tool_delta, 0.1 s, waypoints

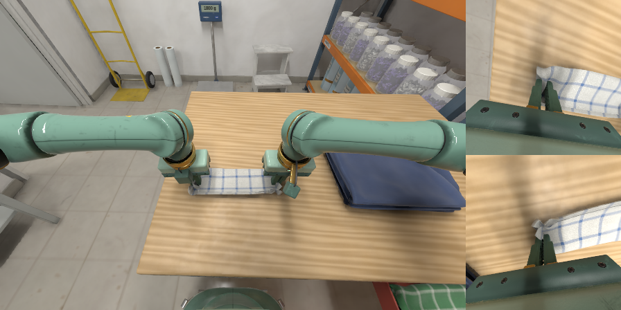R 124 434 247, -6 99 9, -100 -6 -1, 4. L -107 435 246, 6 99 8, 100 -6 3, 9. Base. Head 0 52. Camera 1249, 0 79 61, 100 0 0

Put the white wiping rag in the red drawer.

R500500502500500500502 L500500503500500500499 B500500500 E499500
